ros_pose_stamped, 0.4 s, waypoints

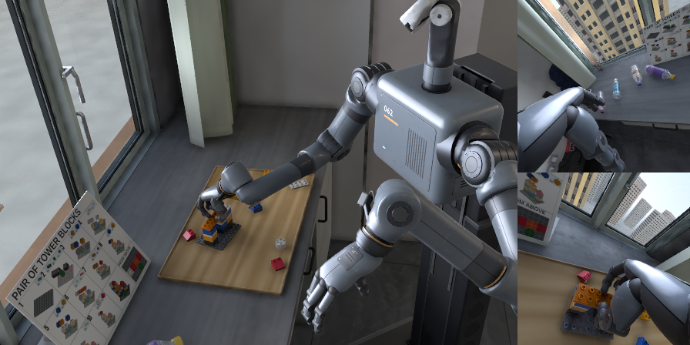R 515 -405 94, 1 1 -100, 39 -92 0, 7, tips 17 28 108, 25 60 109, 6 44 67, -13 41 59. L 511 326 424, 0 0 -100, -100 0 0, 96, tips 17 13 122, 29 -106 123, 6 -107 125, -18 -107 121. Base. Camera 899 954 1240, -31 -76 -58, -91 42 -7
right_pose: {position: {x: 0.5146, y: -0.4051, z: 0.0940}, orientation: {x: -0.980, y: -0.201, z: -0.008, w: 0.003}}
right_gripper: {position: 0.0071}
right_thumb: {thumb_x: 0.0169, thumb_y: 0.0284, thumb_z: 0.1079}
right_index: {index_x: 0.0251, index_y: 0.0602, index_z: 0.1093}
right_middle: {middle_x: 0.0056, middle_y: 0.0437, middle_z: 0.0675}
right_ring: {ring_x: -0.0134, ring_y: 0.0412, ring_z: 0.0594}
left_pose: {position: {x: 0.5115, y: 0.3261, z: 0.4236}, orientation: {x: 0.707, y: -0.707, z: 0.000, w: 0.001}}
left_gripper: {position: 0.0960}
left_thumb: {thumb_x: 0.0169, thumb_y: 0.0127, thumb_z: 0.1219}
left_index: {index_x: 0.0291, index_y: -0.1060, index_z: 0.1235}
left_middle: {middle_x: 0.0056, middle_y: -0.1069, middle_z: 0.1246}
left_ring: {ring_x: -0.0180, ring_y: -0.1070, ring_z: 0.1210}
base: {forward: 0.0000, left: 0.0000, turn_left: 0.000}

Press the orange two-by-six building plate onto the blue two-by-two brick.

right_pose: {position: {x: 0.5104, y: -0.4114, z: 0.0915}, orientation: {x: -0.980, y: -0.197, z: -0.003, w: 0.006}}
right_gripper: {position: 0.0000}
right_thumb: {thumb_x: 0.0181, thumb_y: 0.0317, thumb_z: 0.1064}
right_index: {index_x: 0.0252, index_y: 0.0568, index_z: 0.1077}
right_middle: {middle_x: 0.0056, middle_y: 0.0437, middle_z: 0.0674}
right_ring: {ring_x: -0.0132, ring_y: 0.0408, ring_z: 0.0601}
left_pose: {position: {x: 0.5114, y: 0.3259, z: 0.4237}, orientation: {x: 0.707, y: -0.707, z: 0.000, w: 0.001}}
base: {forward: 0.0001, left: 0.0000, turn_left: 0.000}
